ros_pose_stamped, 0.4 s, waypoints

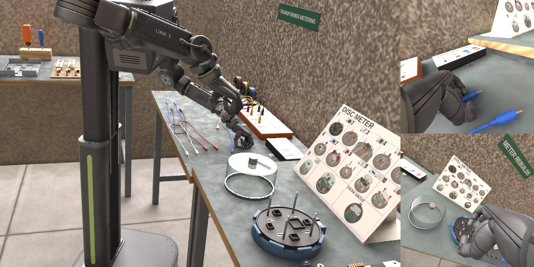R 396 -343 352, 0 0 -100, 98 17 0, 12, tips 14 22 91, 14 57 92, 5 37 62, -8 34 55, -18 33 50. L 462 201 -2, 9 -52 -85, -99 -17 0, 7, tips 15 -24 90, 15 -51 91, 5 -36 62, -8 -34 56, -18 -33 50. Base. Camera 454 -1341 731, -11 91 -40, 98 16 8
right_pose: {position: {x: 0.3958, y: -0.3431, z: 0.3516}, orientation: {x: 0.643, y: 0.766, z: 0.002, w: 0.001}}
right_gripper: {position: 0.0120}
right_thumb: {thumb_x: 0.0143, thumb_y: 0.0221, thumb_z: 0.0907}
right_index: {index_x: 0.0143, index_y: 0.0567, index_z: 0.0918}
right_middle: {middle_x: 0.0054, middle_y: 0.0367, middle_z: 0.0622}
right_ring: {ring_x: -0.0080, ring_y: 0.0336, ring_z: 0.0554}
right_little: {little_x: -0.0179, little_y: 0.0326, little_z: 0.0500}
left_pose: {position: {x: 0.4623, y: 0.2010, z: -0.0022}, orientation: {x: 0.734, y: -0.621, z: 0.211, w: 0.177}}
left_gripper: {position: 0.0071}
left_thumb: {thumb_x: 0.0150, thumb_y: -0.0240, thumb_z: 0.0900}
left_index: {index_x: 0.0151, index_y: -0.0512, index_z: 0.0913}
left_middle: {middle_x: 0.0053, middle_y: -0.0362, middle_z: 0.0616}
left_ring: {ring_x: -0.0080, ring_y: -0.0337, ring_z: 0.0556}
left_little: {little_x: -0.0178, little_y: -0.0331, little_z: 0.0498}
base: {forward: 0.0000, left: 0.0000, turn_left: 0.000}

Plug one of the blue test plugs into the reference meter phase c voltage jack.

right_pose: {position: {x: 0.3955, y: -0.3430, z: 0.3517}, orientation: {x: 0.643, y: 0.766, z: 0.002, w: 0.001}}
right_gripper: {position: 0.0124}
right_thumb: {thumb_x: 0.0143, thumb_y: 0.0214, thumb_z: 0.0906}
right_index: {index_x: 0.0149, index_y: 0.0567, index_z: 0.0917}
right_middle: {middle_x: 0.0054, middle_y: 0.0368, middle_z: 0.0623}
right_ring: {ring_x: -0.0080, ring_y: 0.0335, ring_z: 0.0554}
right_little: {little_x: -0.0178, little_y: 0.0326, little_z: 0.0501}
left_pose: {position: {x: 0.4602, y: 0.1999, z: -0.0032}, orientation: {x: 0.735, y: -0.620, z: 0.209, w: 0.179}}
left_gripper: {position: 0.0055}
left_thumb: {thumb_x: 0.0142, thumb_y: -0.0220, thumb_z: 0.0912}
left_index: {index_x: 0.0152, index_y: -0.0449, index_z: 0.0918}
left_middle: {middle_x: 0.0052, middle_y: -0.0366, middle_z: 0.0615}
left_ring: {ring_x: -0.0080, ring_y: -0.0338, ring_z: 0.0558}
left_little: {little_x: -0.0182, little_y: -0.0335, little_z: 0.0491}
base: {forward: 0.0000, left: 0.0001, turn_left: 0.000}
